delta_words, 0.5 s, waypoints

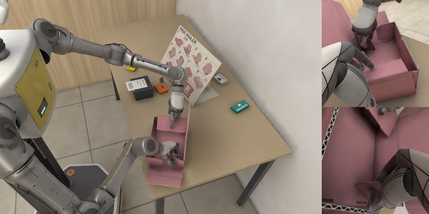R 67 1049 579, 39 88 -28, 59 0 81, 0, tips 18 42 121, 20 56 122, 7 50 65, -11 47 60. L 50 1014 806, -20 97 -14, -10 12 99, 60, tips 11 -1 134, 17 -107 135, 7 -47 79, -11 -43 71. Base. Camera 1884, 0 75 66, 100 0 0

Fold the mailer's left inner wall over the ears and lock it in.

R right 1 down 12 near 2 tipleft 1t504528486i506476482m500499503r500500500 L left 33 down 3 away 5 ccw 23 open 12t499511499i500495499m500500501r500500501 B500500500
